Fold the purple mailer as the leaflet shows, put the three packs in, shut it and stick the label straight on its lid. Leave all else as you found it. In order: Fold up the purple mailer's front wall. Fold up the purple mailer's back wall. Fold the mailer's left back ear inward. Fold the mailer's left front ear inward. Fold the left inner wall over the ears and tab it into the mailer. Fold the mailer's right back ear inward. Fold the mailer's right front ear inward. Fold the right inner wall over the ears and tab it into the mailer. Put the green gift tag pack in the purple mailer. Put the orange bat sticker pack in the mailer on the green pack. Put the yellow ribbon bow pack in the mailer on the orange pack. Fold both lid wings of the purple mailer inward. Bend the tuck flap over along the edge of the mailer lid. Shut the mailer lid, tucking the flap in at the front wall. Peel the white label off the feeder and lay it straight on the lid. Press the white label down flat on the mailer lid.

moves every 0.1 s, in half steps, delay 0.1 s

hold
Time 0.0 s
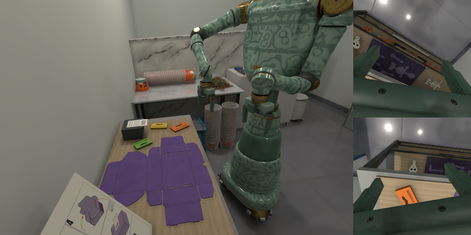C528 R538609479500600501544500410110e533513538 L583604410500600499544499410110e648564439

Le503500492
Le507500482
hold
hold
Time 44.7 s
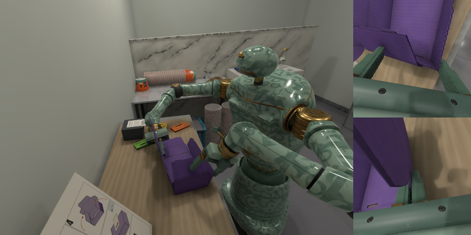C528 R477629399527541413404512476003e496589508 L516620364446584511584553512077e594585306

R504502499501502513500 L477516508480530488508
R504502499500500511500 L500524497482538487500
R504502499500500511500 L516528488480544491521
L515524478480550497500
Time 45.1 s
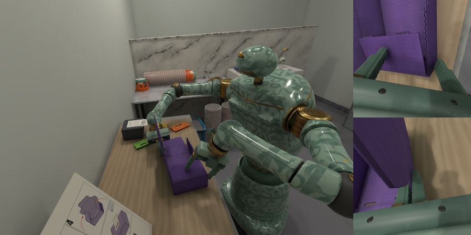C528 R478629399524541412403505476003e496589510 L515624365455589511587546482107e590583308

R504502499501502507500 L505514473480554502503
R501502499 L492508472480556505500
L484504471479554507496
L476502478479552510500
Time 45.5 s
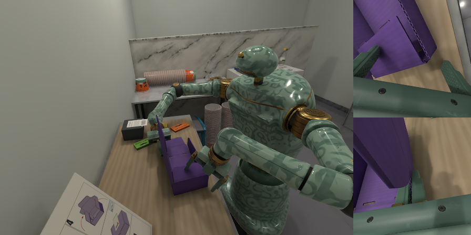C528 R478629399523542412403503476003e497589511 L513626359457589515570543442110e593583306

L471498484479550512483
L468496492474548514500
L466496497470546515482
L467500504466538516500
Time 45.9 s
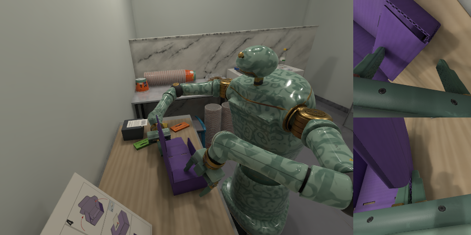C528 R478629399523542412403503476003e497589511 L507625357454588515540535415075e591581307

L474504505464530515487
L482510504466518514500
L489518500472508511490
L494522491474500511500
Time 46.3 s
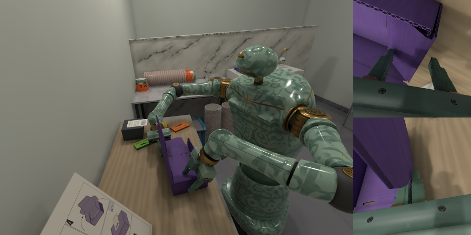C528 R478629399522542412403502476003e497589511 L503627358447585502523517404053e586580309

L497518486474498508492
L499512482474498505500e486484508
L499508479476498501493
L502502479479500498500
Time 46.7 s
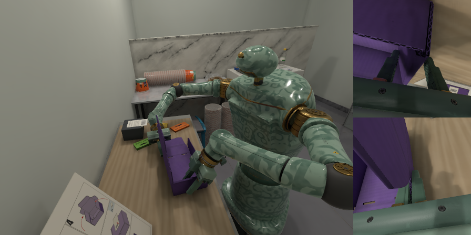C528 R478629399522542412403502477003e497589510 L502629355443581487523500403040e584577311

L506500475482498495497
L506500472485498495500
L508500473
L507502479
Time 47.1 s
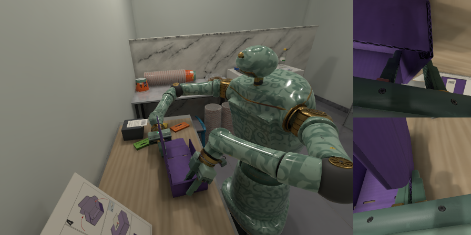C528 R479629397522542412403503477003e496588510 L502629352444580480522492403039e583575311

L506502483496496496500
hold
hold
R494502511
